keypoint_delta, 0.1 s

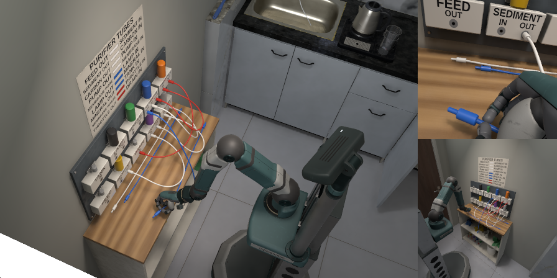R -115 1686 835, -35 86 -38, -74 0 67, 0, tips 18 38 107, 19 53 108, 6 44 65. Base. Camera 2517, 5 80 60, 100 -6 0

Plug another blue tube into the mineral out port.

R500500500499500500499500500t500506497i501494497m500500499 B500500500
